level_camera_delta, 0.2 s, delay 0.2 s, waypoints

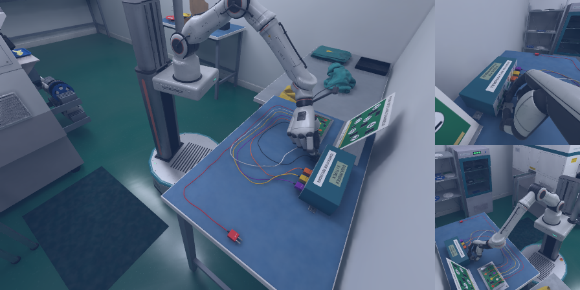R 433 586 574, 47 82 -32, -58 1 -82, 8, tips 22 46 155, 28 85 156, 10 64 90, -14 61 80, -31 59 72. Base. Camera 615, 2 70 71, 100 -3 0

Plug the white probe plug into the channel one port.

R504500497500500500492t505520491i501483491m500500500r499500500l501500500 B501500500
